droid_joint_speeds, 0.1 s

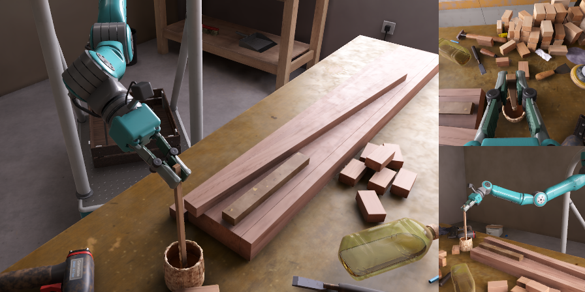R joints 8 61 48 41 -63 -45, 1257 10 273, 72 50 -49, 57 -82 -1, 12. Camera 1784 -72 708, -78 23 -58, 27 96 1

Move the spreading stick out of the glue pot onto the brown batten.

[0.00, 0.02, 0.05, -0.02, -0.05, 0.05, 1.00]
